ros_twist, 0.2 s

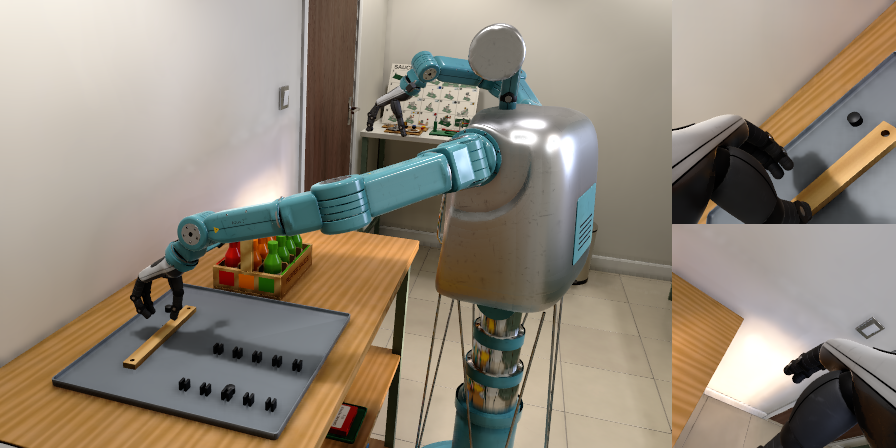R 493 -244 323, 0 0 -100, 100 0 0, 96, tips 15 -12 123, 21 106 124, 4 106 125. L 511 630 66, -1 0 -100, -95 -32 1, 38, tips 15 -21 125, 21 -73 125, 4 -73 125. Base. Camera -379 1369 664, 51 -79 -33, -83 -55 4

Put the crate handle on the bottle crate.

right_twist: {linear: {x: 0.000, y: 0.000, z: 0.000}, angular: {x: 0.00, y: 0.00, z: 0.00}}
right_gripper: {position: 0.096}
right_thumb: {thumb_x: 0.000, thumb_y: 0.000, thumb_z: 0.000}
right_index: {index_x: 0.000, index_y: 0.000, index_z: 0.000}
right_middle: {middle_x: 0.000, middle_y: 0.000, middle_z: 0.000}
left_twist: {linear: {x: 0.007, y: -0.010, z: -0.066}, angular: {x: 0.00, y: 0.00, z: 0.00}}
left_gripper: {position: 0.037}
left_thumb: {thumb_x: 0.000, thumb_y: 0.000, thumb_z: 0.000}
left_index: {index_x: 0.000, index_y: 0.000, index_z: 0.000}
left_middle: {middle_x: 0.000, middle_y: 0.000, middle_z: 0.000}
cmd_vel: {linear: {x: 0.000, y: 0.000}, angular: {z: 0.00}}
